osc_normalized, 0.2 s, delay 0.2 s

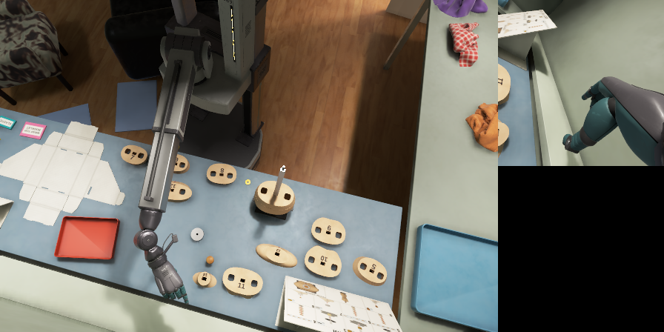R 801 459 933, 33 37 -87, 29 83 47, 49, tips 15 1 122, 15 94 121, 6 36 87, -9 31 78, -18 33 70. Base. Camera 664 656 2178, -29 -18 -94, -52 86 0

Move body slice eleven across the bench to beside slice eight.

[-0.165, 0.161, -0.122, -0.149, -0.038, 0.165, -0.05, 0.000, 0.000, 0.000, 0.000, 0.000, 0.000, 0.000, 0.000, 0.000, 0.000, 0.000, 0.000, 0.000, 0.000, 0.000, 0.000, 0.000, 0.000]
